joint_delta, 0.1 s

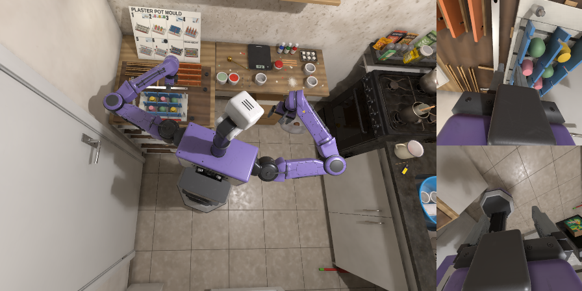R joints 124 69 81 125 68 126 -167, 379 -247 230, 0 0 -100, 0 -100 0, 94. L joints 91 89 93 122 -50 -128 7, 385 422 110, -7 19 -98, -94 -34 0, 24. Torso joints 727. Base. Camera -179 2 1193, 29 1 -96, 34 -93 10

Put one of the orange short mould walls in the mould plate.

L470362539339490563445502 B500500500
